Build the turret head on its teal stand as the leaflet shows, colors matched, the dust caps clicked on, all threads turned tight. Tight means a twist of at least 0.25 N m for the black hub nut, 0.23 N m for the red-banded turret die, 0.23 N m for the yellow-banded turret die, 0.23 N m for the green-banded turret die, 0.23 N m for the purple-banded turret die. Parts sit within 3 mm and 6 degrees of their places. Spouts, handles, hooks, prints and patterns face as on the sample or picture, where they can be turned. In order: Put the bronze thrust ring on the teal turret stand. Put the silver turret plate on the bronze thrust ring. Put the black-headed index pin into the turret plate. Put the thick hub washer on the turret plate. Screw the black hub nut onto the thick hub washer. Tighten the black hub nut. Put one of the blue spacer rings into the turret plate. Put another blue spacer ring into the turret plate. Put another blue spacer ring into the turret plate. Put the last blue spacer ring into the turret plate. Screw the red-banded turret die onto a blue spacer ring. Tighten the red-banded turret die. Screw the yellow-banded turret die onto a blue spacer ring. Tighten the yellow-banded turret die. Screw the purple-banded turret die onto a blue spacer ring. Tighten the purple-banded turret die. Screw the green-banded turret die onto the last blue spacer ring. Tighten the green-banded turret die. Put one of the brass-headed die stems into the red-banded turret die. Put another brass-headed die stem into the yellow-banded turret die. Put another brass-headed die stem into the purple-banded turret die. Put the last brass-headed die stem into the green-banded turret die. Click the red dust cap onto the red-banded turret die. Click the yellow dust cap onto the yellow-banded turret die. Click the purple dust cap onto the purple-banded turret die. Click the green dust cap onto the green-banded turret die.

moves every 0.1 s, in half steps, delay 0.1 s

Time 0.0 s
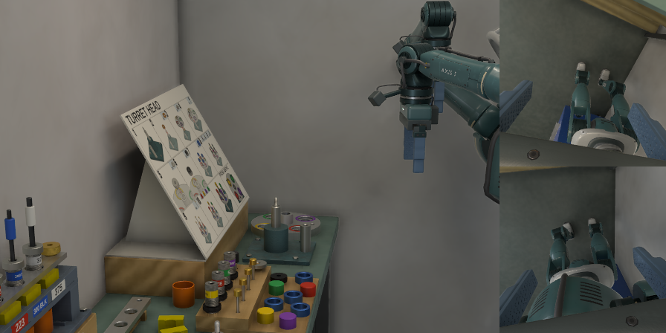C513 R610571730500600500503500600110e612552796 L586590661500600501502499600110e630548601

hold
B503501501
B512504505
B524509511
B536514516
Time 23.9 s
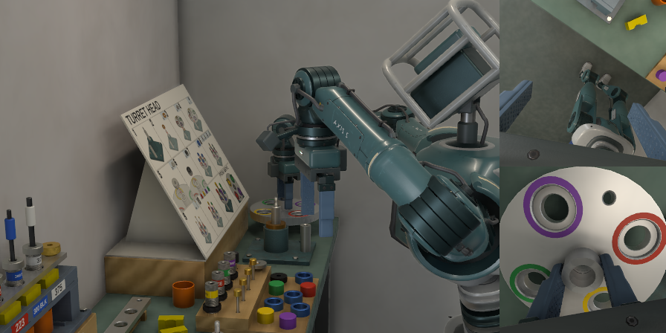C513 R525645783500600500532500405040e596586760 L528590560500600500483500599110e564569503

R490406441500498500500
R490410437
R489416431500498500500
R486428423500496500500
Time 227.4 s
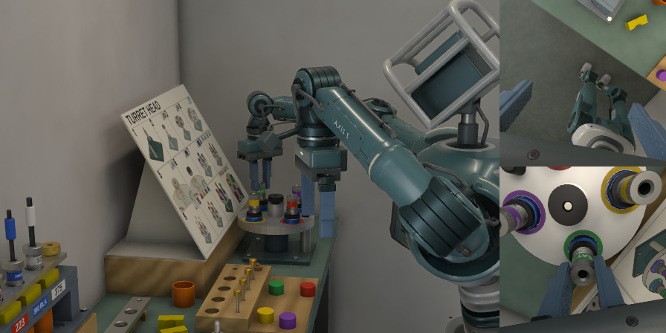C513 R508627753501600500412501452025e581583755 L528590560500600500483500599110e564570504

R499500503500624500500
R501500502500626500500
R501500502500626500500
R501500502501626502500
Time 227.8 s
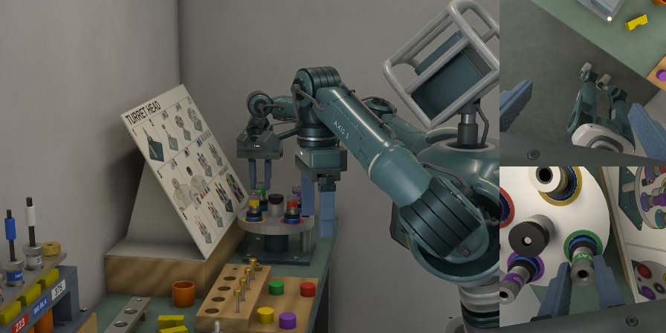C513 R508627753501600499408502539025e581582755 L528590560500600500483500599110e564570504

R501500502501616502500e503494501
R501500502500574500500
R501498502500528500500
hold
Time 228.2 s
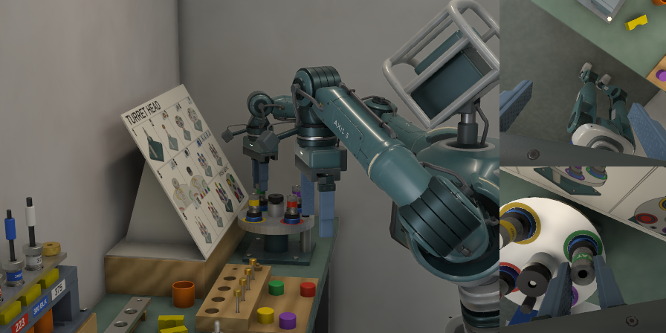C513 R508627753501600499460501592025e582581755 L528590560500600500483500599110e564570503

hold
R501498502500450500510
R501498502500400500509
R501500502500378500500
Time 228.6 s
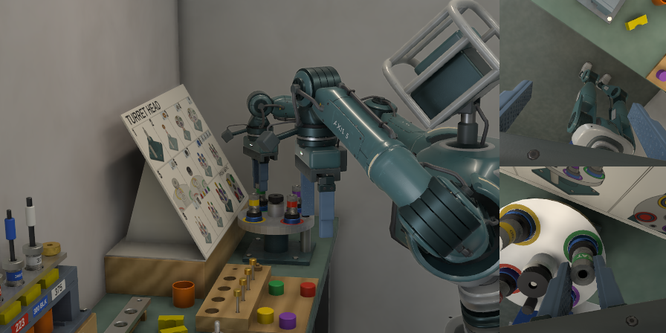C513 R508627753501600499451501587029e582581755 L528590560500600500483500599110e564570503

R500502500500378500500e497498499
R500500500502374499500
R500498500502376499500
R500500500502376499500
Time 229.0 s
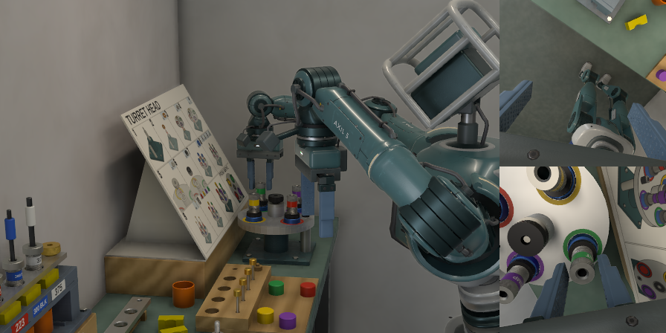C513 R508626753501600500402501518034e582582755 L528590560500600500483500599110e564570503

R500502500499376498500
R500500500499374498500
R500500500500376500500e503498501
R500500500502376499500
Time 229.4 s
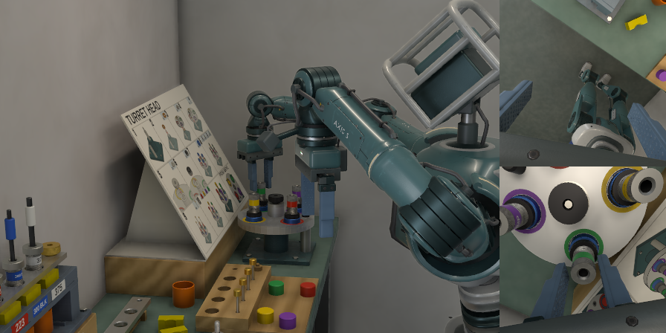C513 R508626753501600500425501434034e581583755 L528590560500600500483500599110e564570503

R500500500502374499500
R500500500500376500500
R500500500500376500500
R500500500502376499500
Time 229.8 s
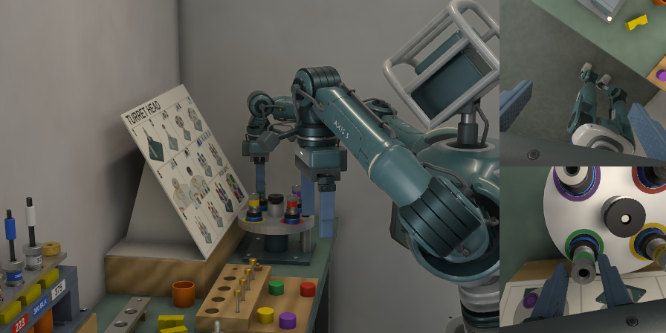C513 R508626753500600501505501400034e582583756 L528590560500600500483500599110e564570503

R499500498502376499500e503498501
R500500500499376498500
R500500500499376498500
R498500501500376500500
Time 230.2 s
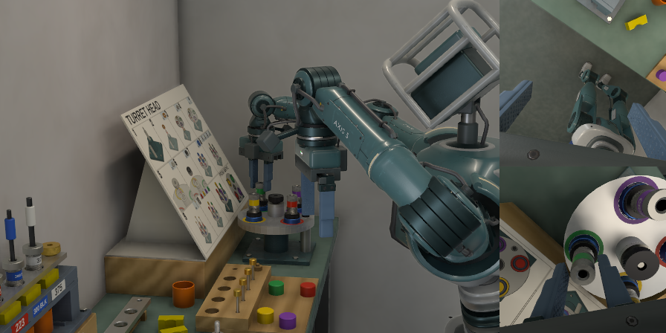C513 R508626753499600501581501441034e582584756 L528590560500600500483500599110e564570503

R500500500502376499500
R500500500502376499500e500500500
R499500498502374499500
R499500498500376500500
